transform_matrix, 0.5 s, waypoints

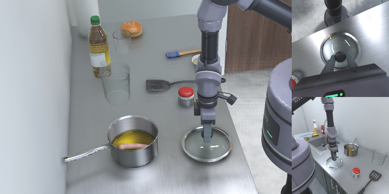R 351 -77 58, 0 0 -100, 15 99 0, 40. Camera 612 1128 1254, -4 -77 -64, -99 10 -6
matrix: -0.989 0.147 -0.002 0.351 0.147 0.989 0.001 -0.077 0.002 0.000 -1.000 0.058; gripper: 0.040

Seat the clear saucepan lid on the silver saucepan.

matrix: -0.991 0.133 0.002 0.389 0.133 0.991 0.002 -0.079 -0.002 0.002 -1.000 0.143; gripper: 0.030
